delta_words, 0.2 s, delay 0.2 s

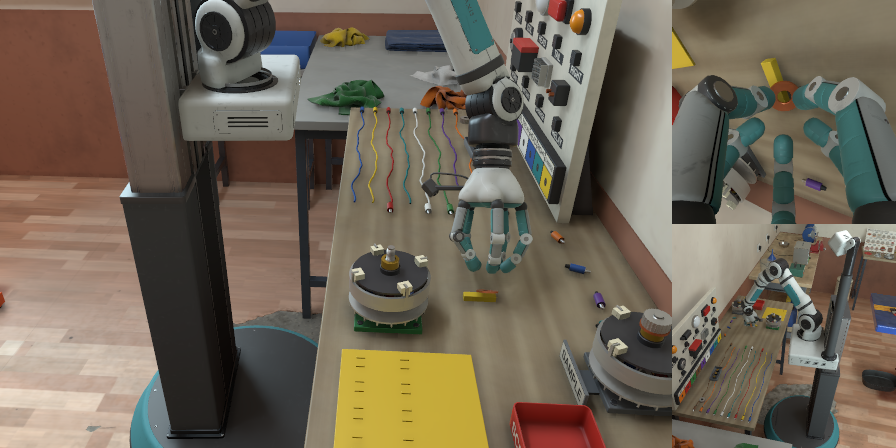R 241 515 749, -3 86 -50, 96 16 21, 35, tips 0 -25 147, 24 -8 147, 15 20 147, -15 20 147, -24 -8 147. Base. Camera 565, 0 51 86, 100 0 0

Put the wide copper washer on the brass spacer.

R down 11 near 6 open 1t500500500i500500500m499501500r500500500l501500500
